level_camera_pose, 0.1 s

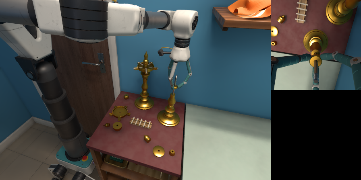R 191 402 569, 2 100 0, 61 -1 79, 24, tips 0 -19 199, 16 9 199, -16 9 199. Camera 638, 0 60 80, 100 1 0
R548601392502600500561499579024t500500500i500500500m500500500

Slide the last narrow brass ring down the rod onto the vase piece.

R548610392503600500561498579009t500515496i481489493m519487491
